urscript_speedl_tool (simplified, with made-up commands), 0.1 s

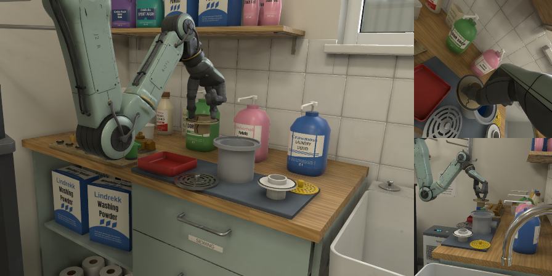R 8 162 1011, 14 98 -13, 56 3 83, 3, tips 70 47 141, 19 85 151, 8 52 89, -14 48 79. Camera 1265, 1 23 97, 100 -4 0

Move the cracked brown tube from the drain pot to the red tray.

speedl(in_tool([0.195, -0.054, 0.100, 0.00, 0.00, 0.00]), a=5)
rq_move(255)
set_thumb([0.000, 0.000, 0.000])
set_index([0.000, 0.000, 0.000])
set_middle([0.000, 0.000, 0.000])
set_ring([0.000, 0.000, 0.000])
